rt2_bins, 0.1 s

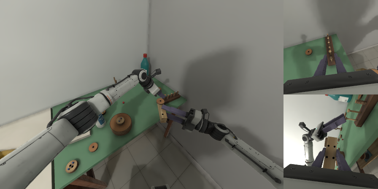R 458 -157 846, 55 84 0, 0 -1 -100, 43. L 615 -192 814, 22 -61 -77, -94 -34 0, 30. Base. Head -6 43. Camera 153 -8 1263, 73 -7 -68, -10 -100 0

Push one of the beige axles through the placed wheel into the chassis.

0 128 128 128 128 128 128 190 128 128 128 128 128 128 255 128 128 128 128 128
